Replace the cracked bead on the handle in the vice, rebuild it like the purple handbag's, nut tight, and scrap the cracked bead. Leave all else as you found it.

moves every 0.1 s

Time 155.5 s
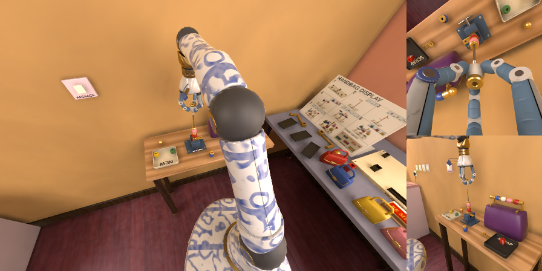C549 R489603377500600500426500567021t500483646i516509646m483510646e515545300

hold
hold
R500501500
R500503500
R500505500
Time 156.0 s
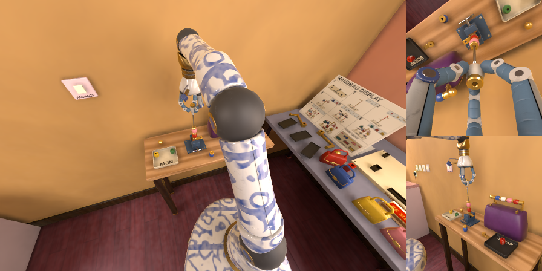C549 R489604377500600500426500567021t500483646i516509646m483510646e515545300

R500505500
R500504500
R500504500
R500504500
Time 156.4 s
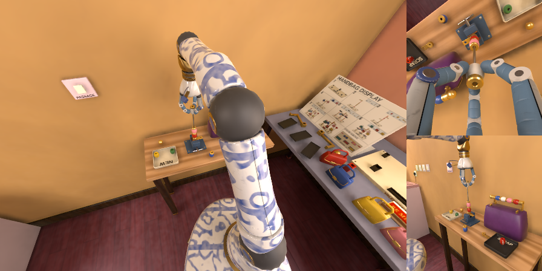C549 R489606377500600500426500567021t500483646i516509646m483510646e515545300

hold
hold
hold
R500508500
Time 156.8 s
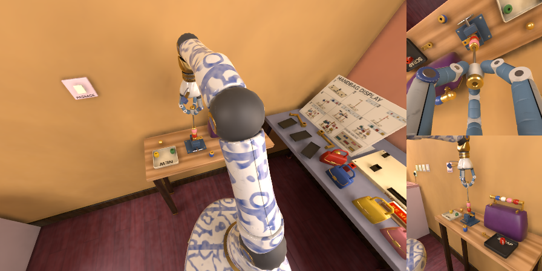C549 R489607377500600500426500567021t500483646i516509646m483510646e515545300

R501515500
R501516500
R500514499
R500519500
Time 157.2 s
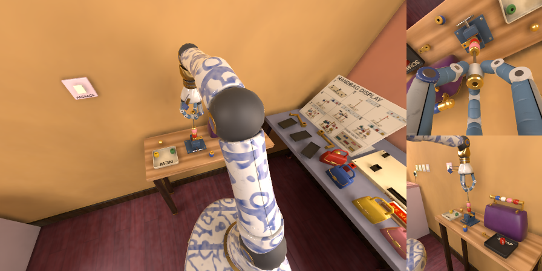C549 R489615377500600500426500567021t500483646i516509646m483510646e515545300

R500525501
R500528501
R499528501
R499521501
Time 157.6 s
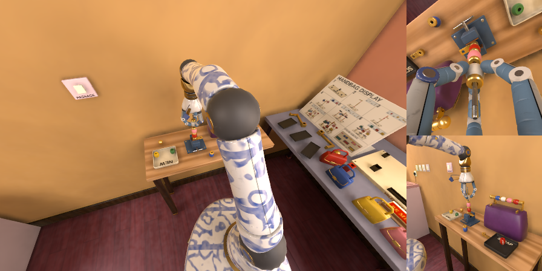C549 R489627377500600500426501567021t500483646i516509646m483510646e514546302

R500512501
R500506501
hold
hold
hold
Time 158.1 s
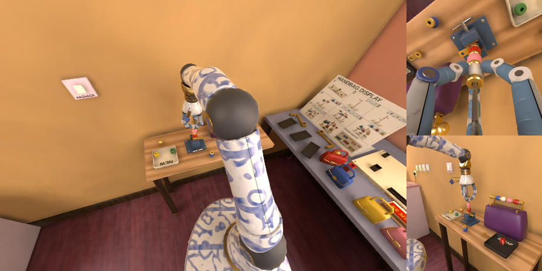C549 R489629377500600500426500567021t500483646i517509646m483510646e514546302

R500499501500501500500t500507497i491496496m508496496
Rt500501500i499500500m501500500
R499499501500501500500t500499500i501500500m499500500
Rt500499500i501501500m499501500
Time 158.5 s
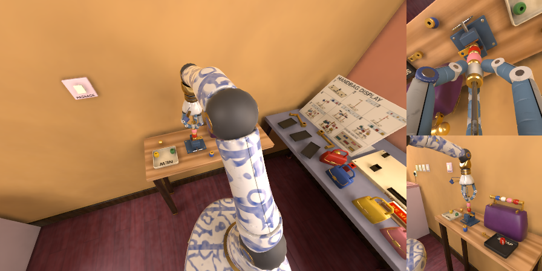C549 R489629377500600500427501568025t500481647i518509647m482510646e514547302

R500500500t500498499i501501499m498501499
R500498500t500498500i502502500m498502500
R500488500t500492499i505504500m494503500
R500478500500499500500t500493500m496503501
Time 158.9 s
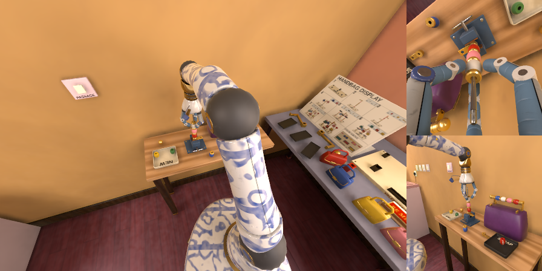C549 R489626377500600500427500568033t500476647i521512646m478512646e514546302

R501468499t500495500m498502501e501497494
R501462499t500499500e501497494
R500462499
R502469498500500500500
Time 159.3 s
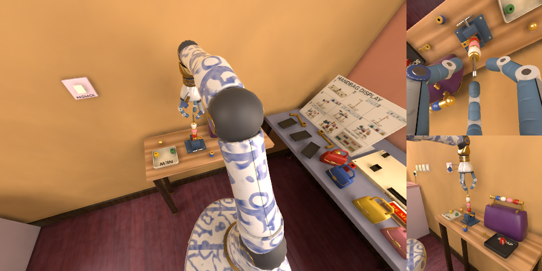C549 R489610377500600500426500568038t500473647i523513646m477514647e515545300

R507480493
R514492487
R522506481
R527519478
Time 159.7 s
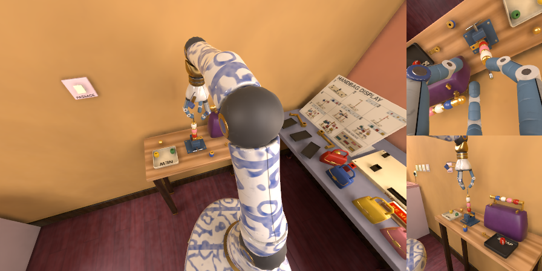C549 R497609371500600500426500568038t500473646i523514646m477514647e519541294

R528530479
R525538483
R521544486
R518546489m499500500
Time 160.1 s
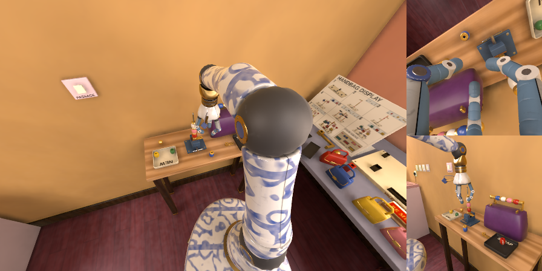C549 R507627363500600500426500568038t500473646i523514646m477514647e524537288

R514548491
R510548492
R507547494
R505543495
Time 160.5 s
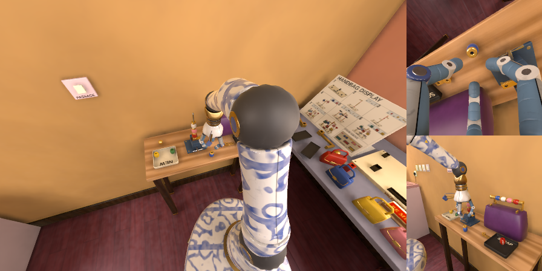C549 R512648360500600500426500568038t500473646i523514646m476514647e523539292

R502533497
R501521499
R500511500
R500503500
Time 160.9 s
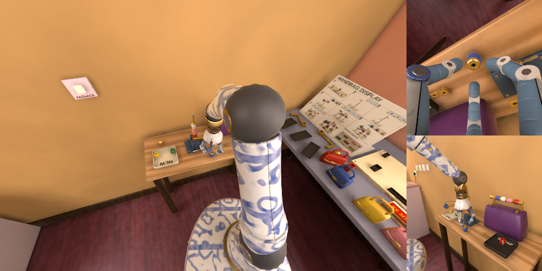C549 R512656359500600500426500568038t500473646i523514646m476514647e521541297

hold
hold
R500506499e495502501
R500511499
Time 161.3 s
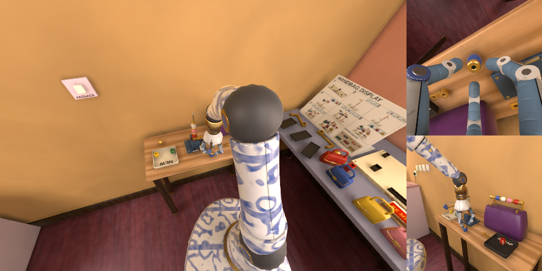C549 R512658359500600500426500568038t500473646i523514646m476514647e521542297

R500511500
R500509500
R500505499
hold
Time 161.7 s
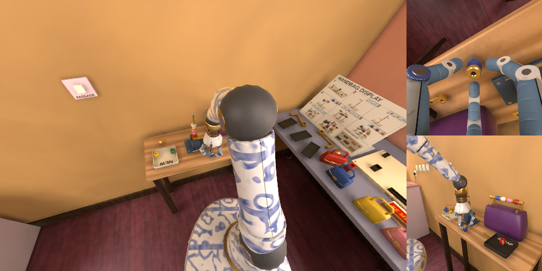C549 R512661359500600500426500568038t500473646i523514646m476514647e519543299

R501500500
hold
Rt500503500i498499500m503498500
R500500500501500501500t500505500i496498500m505497500
hold
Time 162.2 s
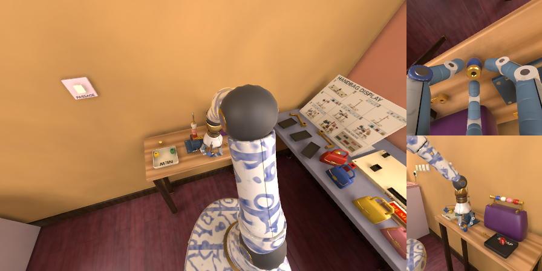C549 R512661359500600500426499568034t500475646i522513646m478512647e520543299

R501500500500500500500t500505500i496498500m505497500
Rt500505500i496498500m505497500
Rt500505500i496498500m505497500
Rt500505500i496497500m505497500
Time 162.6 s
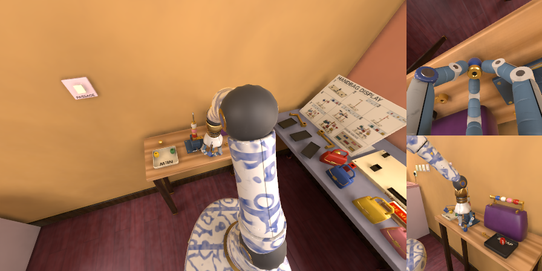C549 R512661359500600500426499568021t500482647i517510647m485509647e520543299

Rt500505500i496497500m505497500
Rt500501500i500499500m501499499
Rt500505498i494496497m507496496
Rt500509495i487493493m513492492
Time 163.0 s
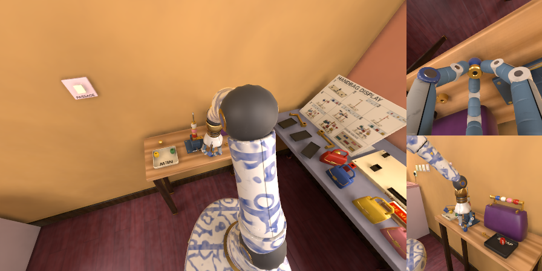C549 R512661359500600500426499568018t500484647i516509647m486508647e520543299

R500497500t500513493i483491490m517490490
R499493500
R499492500
R500493500
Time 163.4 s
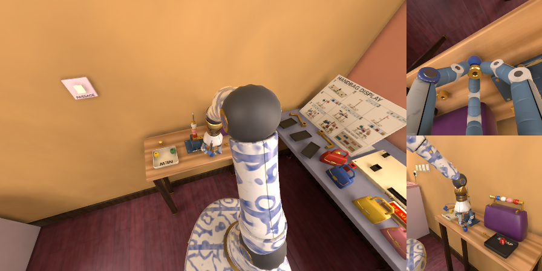C549 R512659359500600501426499568016t500485646i515509646m487508646e520542298

hold
hold
hold
R501504500
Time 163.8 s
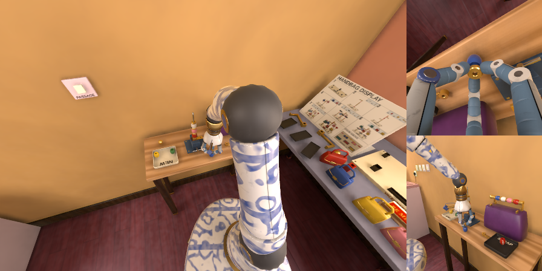C549 R512658359500600501426499568016t500485646i515509646m487508646e520542297

R501508501
R500508501
R500505500
Ri485490492
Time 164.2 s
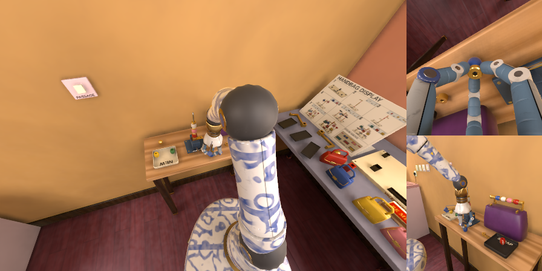C549 R512661359500600500426499568016t500485646i515509646m487508646e520543299

hold
hold
R500499501
R500498501
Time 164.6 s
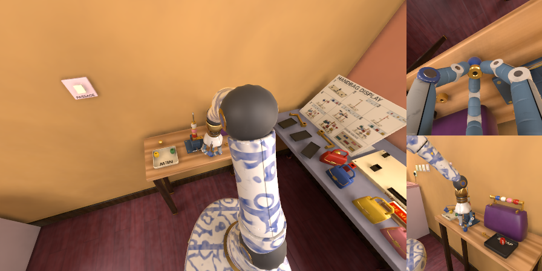C549 R512661359500600500426499568016t500484646i515509646m487508646e520543299

hold
R501500501
R500501501
R500501500
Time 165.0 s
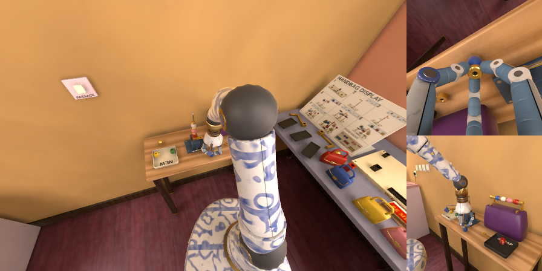C549 R512661360500600500426499568016t500484646i515509646m487508646e520543299

hold
Ri485490491m515491491
R500500500
hold
Rt500509496i488493494m511493494
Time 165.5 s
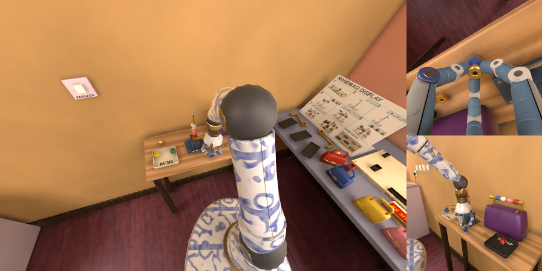C549 R512661360500600500426499568016t500484646i516509646m487508646e520543299

Rt500503498i496498498m504498498
R500500500500501500500t500499500i501500500m499500500
Rt500499500i501501500m499501500
Rt500498500i501501500m499501500
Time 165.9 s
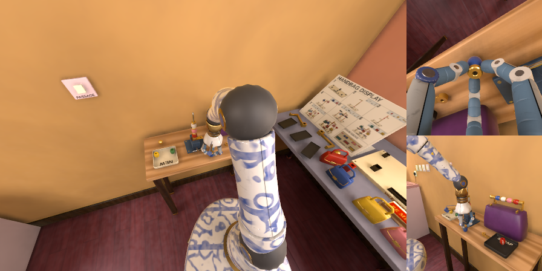C549 R512661360500600500427499568021t500482646i517510646m485509647e520543299

Rt500498500i502501500m498501500
Rt500494500i505503500m494503500
Rt500492500i507504500m492504500
R500499500i504503500m493504500
R500494499
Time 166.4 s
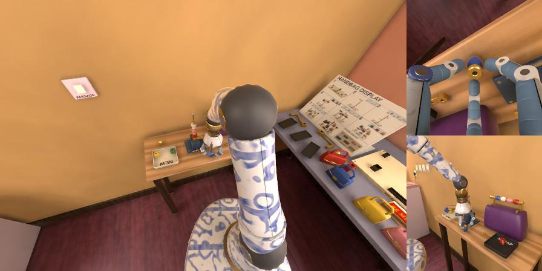C549 R512661360500600500427499568035t500475646i523513646m479512647e520543299

R500489499500499500500
R500488499
R499489500
hold
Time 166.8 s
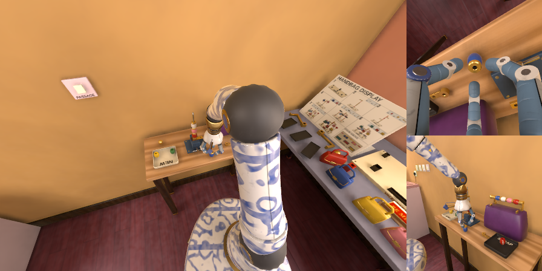C549 R512656359500600500426499568037t500474646i523514646m477513647e521541297

hold
hold
R500506501
R500513501
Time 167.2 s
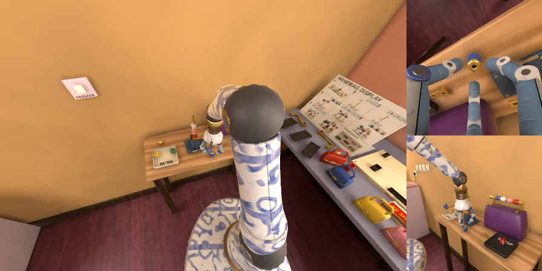C549 R512657360500600500426499568037t500474646i523514646m477513647e521542297

R500517501
R500517500
R500514500
R500510500
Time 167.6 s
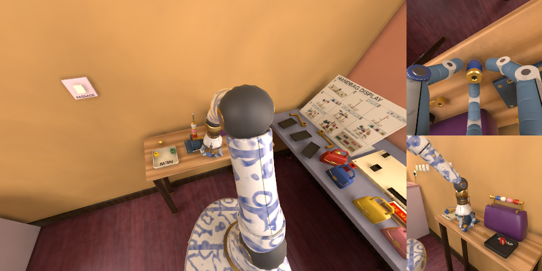C549 R512664360500600500426500568037t500474646i523514646m477513647e519544301

R500505499499500499500
hold
R500500500500500500500
hold
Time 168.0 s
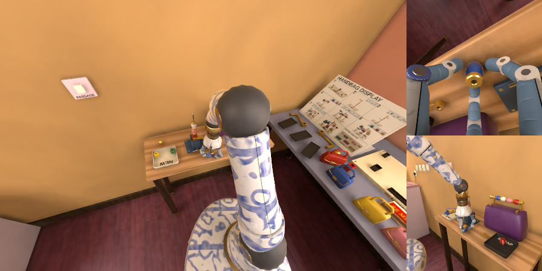C549 R512666360500600500426501568037t500474646i523514646m477513647e518545302

Rt500502500i498498500m502499500
Rt500504500i496497500m504497500
Rt500504500
Rt500504500i496498500m504497500
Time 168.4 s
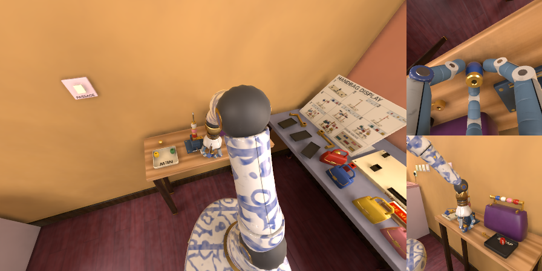C549 R512666359500600500426500568029t500477646i520511647m480511647e519545302

Rt500504500i496498500m505498500
Rt500504500i496498500m505498500
Rt500504500i496497500m505498500
Rt500502499i496498498m504498498
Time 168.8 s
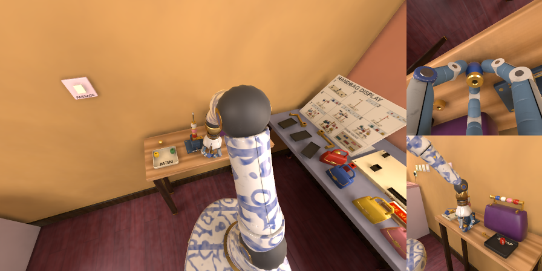C549 R512666360500600500426500568024t500480647i517510647m483510647e519545302

Rt500507496i490494494m510494494
Rt500512494i484491491m515491491
R500498500i484491491m516491491
R500490500m515491492
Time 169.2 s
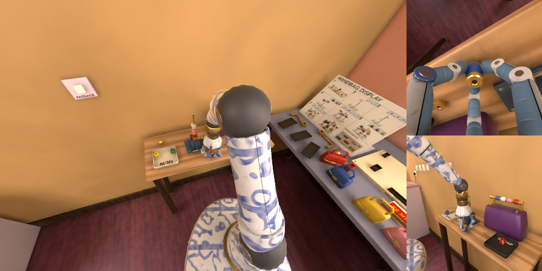C549 R512665359500600500426500568021t500481646i516509646m485509646e519545302

R500479500
R498467503
R496458506
R495454508
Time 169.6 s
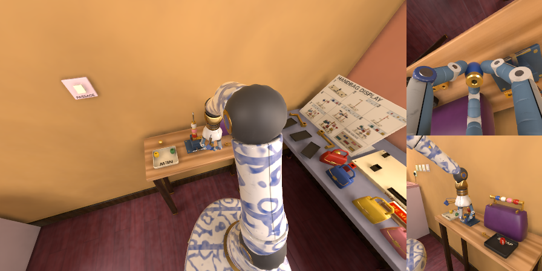C549 R511649361500600500426500568021t500481646i516509646m484509646e521541296

R494452510
R493452511
R491453512
R489452512
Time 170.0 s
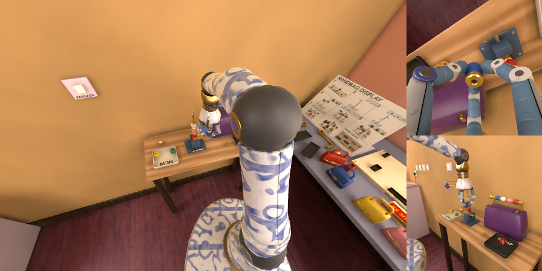C549 R507628367500600500426500568021t500481646i516509646m484509646e523539291

R488453512
R485455512
R481457513e489506509
R476462515
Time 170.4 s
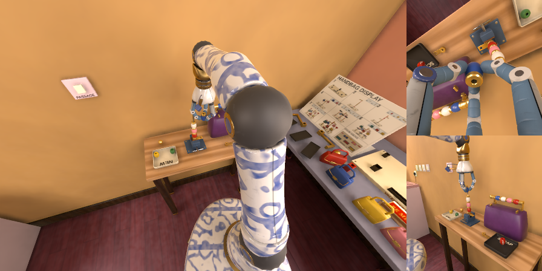C549 R500608372500600500427500568021t500481646i516509646m484509646e521540293

R472469515
R474481513
R479492510
R487502506
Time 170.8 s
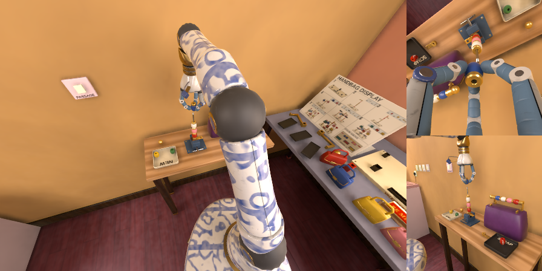C549 R490601377501600500427501568021t500481646i516509646m484509646e516545300

R495508503
hold
R500501500
hold
hold
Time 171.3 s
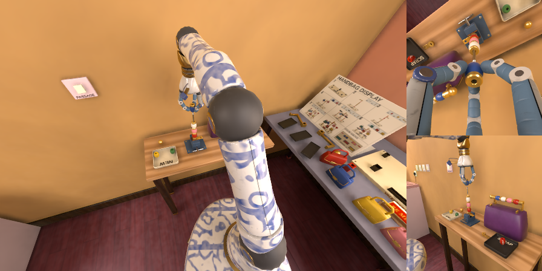C549 R489603378500600500427500568021t500481646i516509646m484509646e515545300

R500502500
R500504500
R500505501
R500505501
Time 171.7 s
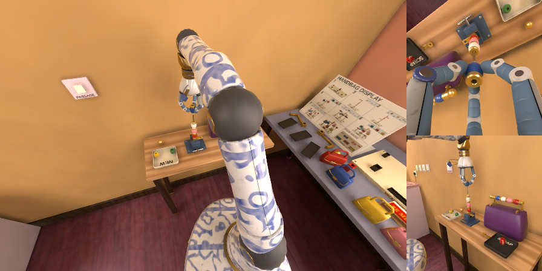C549 R489605378500600500427501568021t500481646i516509646m484509646e515545301

R500505500
R500504500t500512494i485490492m514491492
R500504500
hold
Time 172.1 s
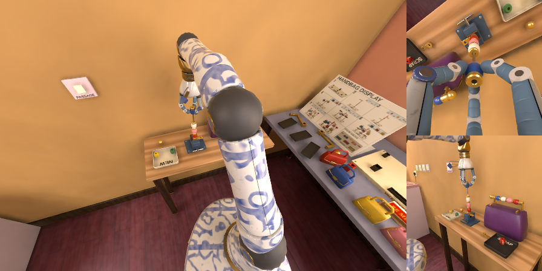C549 R489607378500600500426501568021t500481646i516509646m484509646e515545301

hold
R500501500
R501507501
R501514501
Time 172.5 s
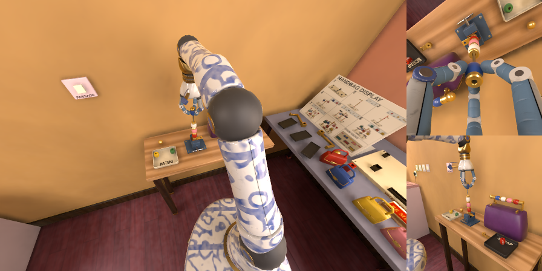C549 R489609378500600500426500568021t500481646i516509646m485509646e515545301

R501514500
R500513500
R500515500
R500517500
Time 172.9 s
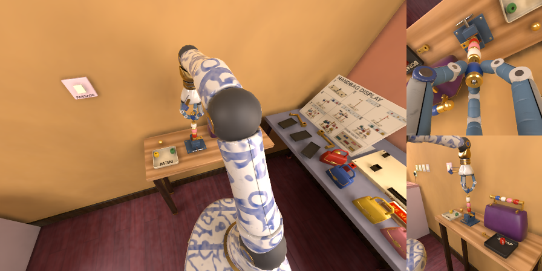C549 R489615378500600500426501568021t500481646i516509646m485509646e514545301

R500514500
R500509500
R500505500
hold
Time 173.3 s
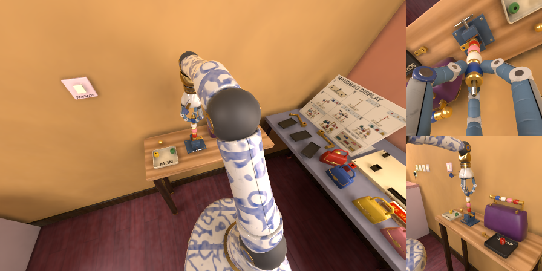C549 R489620378500600500426501568021t500481646i516509646m485509646e514546301

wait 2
Rt500506498i492495497m507495497
R500499500500501500500t500501500i499500500m501500500
Rt500499500i501500500m499500500
Rt500499500i501501500m499501500
R500500500t500498499i502501499m498501499
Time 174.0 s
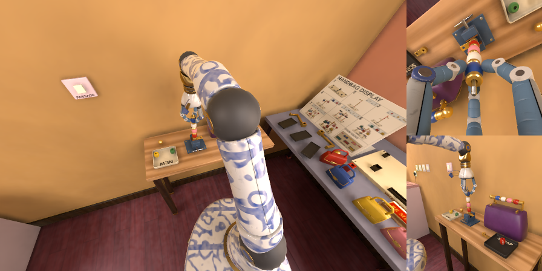C549 R489620378500600500427501568025t500479646i518510647m483510647e514546301

R500498500t500498499
R500488500
R500478499500499500500t500499500i502501500m497502500
R501471499t500499501
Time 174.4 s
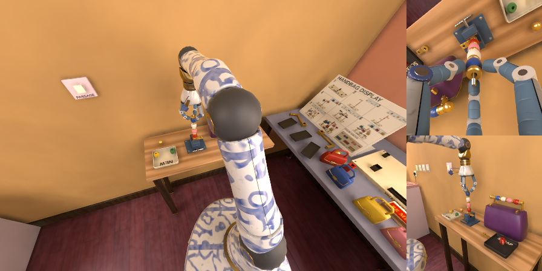C549 R489615378500600500427500568029t500477645i520511646m481511646e515545301

R502470498i502501501
R507480493t500499501m499501501
R513493488
R523508486
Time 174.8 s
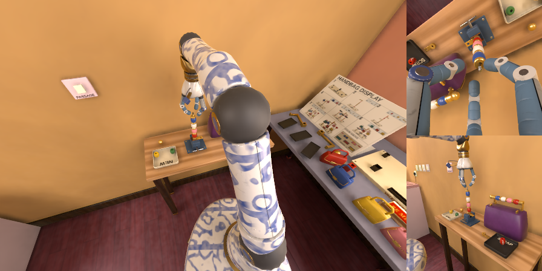C549 R491606376500600500426500568033t500476646i521512647m479512646e517543297

R532521487
R537530492500499500500
R538535497
R538537502
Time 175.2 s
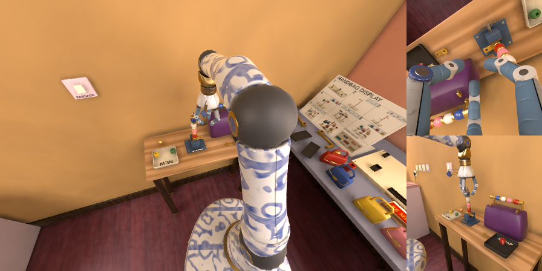C549 R507618371500600500426500567033t500476647i522512647m479512647e523539293

R536538506
R535539508e500506514
R534540509
R530541510
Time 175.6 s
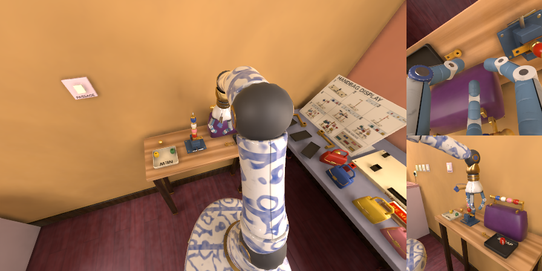C549 R523636374500600499426500567033t500476647i522512647m479512647e525542299

R529543510
R523544508
R517542505
R509533503
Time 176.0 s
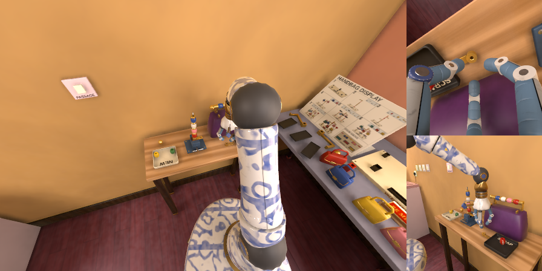C549 R534655377500600499426500567033t500476647i522512647m479512647e526548310

R503523501
R500511499
hold
hold
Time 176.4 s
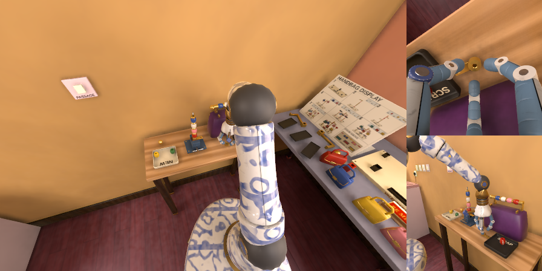C549 R534662377500600500426500567033t500476647i522512647m479512647e526550312

hold
R500507501
R499513502501500500500
R499513501
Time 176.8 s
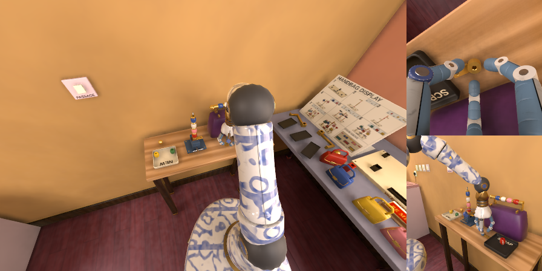C549 R534665378500600500426500567033t500476647i522512647m479512647e526551314

R500509500
R500505500
hold
hold
